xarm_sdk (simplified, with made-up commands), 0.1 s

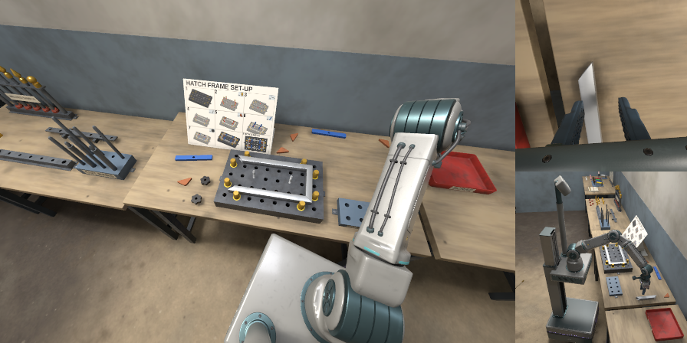R 658 -158 80, -1 0 -100, -28 96 0, 41. Base. Head 26 56. Camera -12 181 725, 50 25 -83, 44 -90 0
arm.set_servo_cartesian([658.0, -157.7, 79.9, 179.8, -0.5, -163.5])
arm.set_gripper_position(320)
base.move(0.0, 0.0, 0.0)
head.move(26.4, 55.9)

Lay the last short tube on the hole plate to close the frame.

arm.set_servo_cartesian([672.1, -176.5, 68.7, 179.8, 0.0, -163.1])
